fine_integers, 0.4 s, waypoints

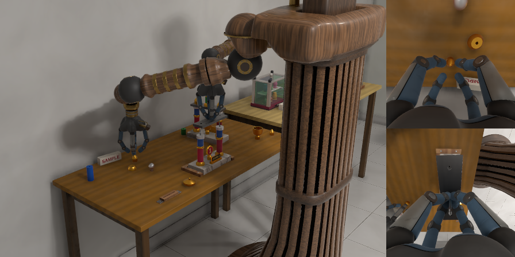R 442 1 978, 0 -1 -100, -72 70 0, 0, tips 0 -10 179, 9 0 179, 0 9 178, -10 0 178. L 760 213 785, 0 -1 -100, -71 71 0, 39, tips 0 29 179, 29 0 179, 0 -29 179, -29 0 179. Base. Camera -878 1619 1713, 62 -70 -36, -75 -66 -1
44249,62,97754,12218,-28881,115,0,0,-1003,17860,931,-34,17869,17,879,17847,-958,-34,17844,75975,21315,78535,12035,-28989,72,3862,0,2895,17900,2869,-7,17895,-32,-2927,17918,-2899,28,17891,0,0,0

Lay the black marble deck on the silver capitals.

44305,178,97566,12227,-28926,64,0,0,1180,16372,-2167,-333,15470,83,-2111,15648,1943,-335,15743,75964,21280,78537,12019,-28997,64,3820,0,2920,17910,2905,-7,17910,-32,-2914,17921,-2931,28,17905,5,-1,2
